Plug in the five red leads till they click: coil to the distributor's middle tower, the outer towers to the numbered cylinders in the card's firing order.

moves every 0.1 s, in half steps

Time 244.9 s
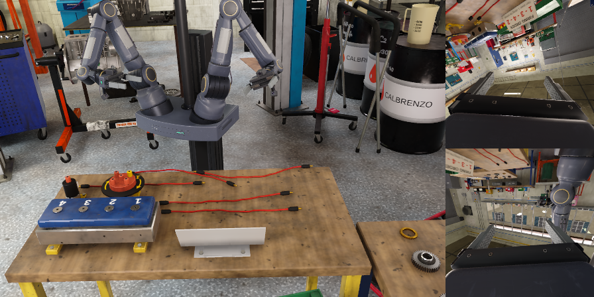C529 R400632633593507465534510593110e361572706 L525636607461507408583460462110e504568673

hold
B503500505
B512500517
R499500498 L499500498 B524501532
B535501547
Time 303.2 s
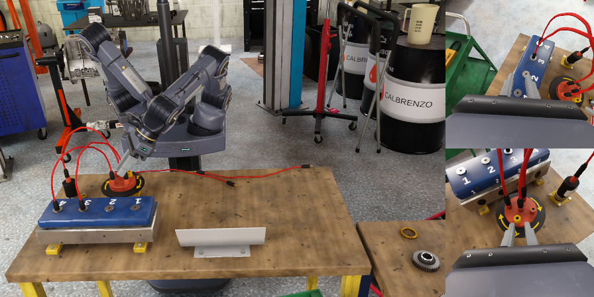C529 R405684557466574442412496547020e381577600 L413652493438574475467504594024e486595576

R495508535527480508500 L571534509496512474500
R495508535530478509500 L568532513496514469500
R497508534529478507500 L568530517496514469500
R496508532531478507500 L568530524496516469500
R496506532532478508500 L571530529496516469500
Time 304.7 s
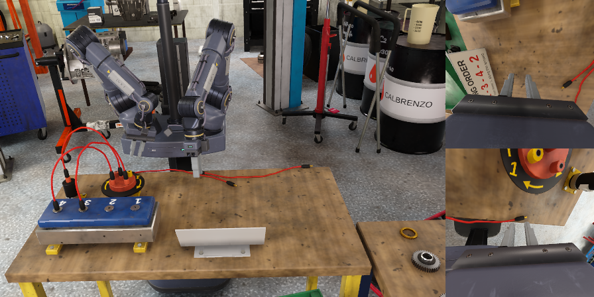C529 R402690583465594498412467466020e370579599 L471679526505597476522522595024e493577598

R495506530529476507500 L567530583496514469500
R497506529530476509500 L568530585497514471500
R495506530530478509500 L566528585497514471500
R497506529529480507500 L564528586497514471500
R497506529527480508500e509526464 L562526587497514471500
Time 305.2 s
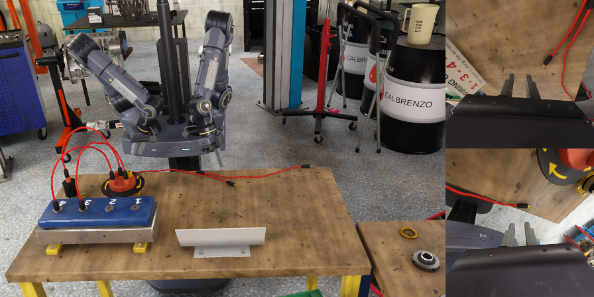C529 R401692591457589516424474440020e372584591 L489687548527592470540518590024e492572609

R496506526527478508500 L556528578497514471500
R496506521529478507500 L547528565497514471500
R499508513529478507500 L531528543496514469500
R499508507529478507500 L516528524496514469500
R497506503530478509500 L506530508497514471500
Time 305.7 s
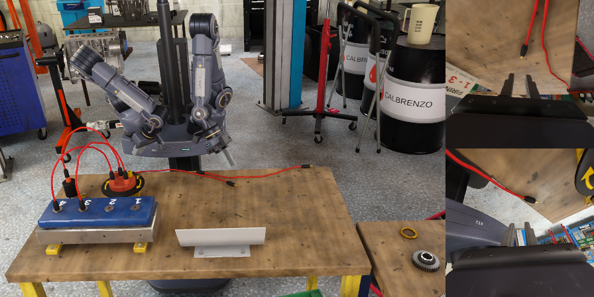C529 R400694594446579529440488421020e376592581 L498695561546580462555508583024e478573607

R498508501527480508500 L501530502495514472500
R500514500522482506500 L498532501494512476500
R499518503518486506500 L498532501497510482500
R499518503510492504500 L501526502
R501516502505496502500 L501520502500502496500e474524478
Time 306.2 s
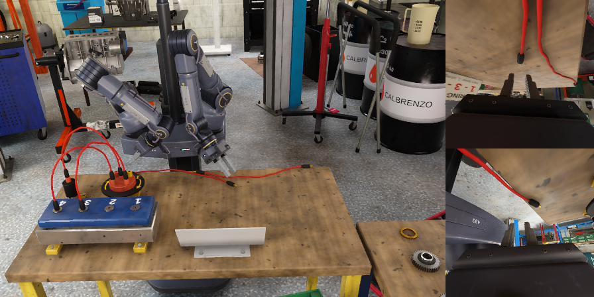C529 R400698594438571534451500413020e381601573 L498703560555571456562501578024e460583595

hold
hold
hold
L501500502
hold
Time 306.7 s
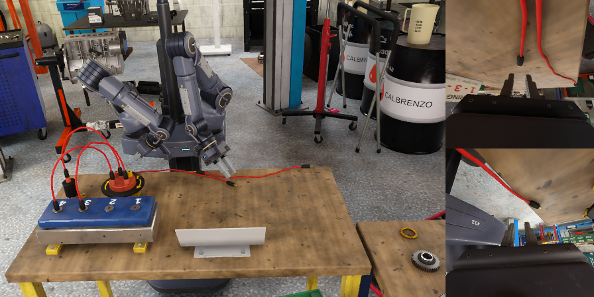C529 R400699594438571534451500413020e382602572 L498704560555571456563500578024e458585593

L501502502
L499512503
L498524501
L498536501
L499540503
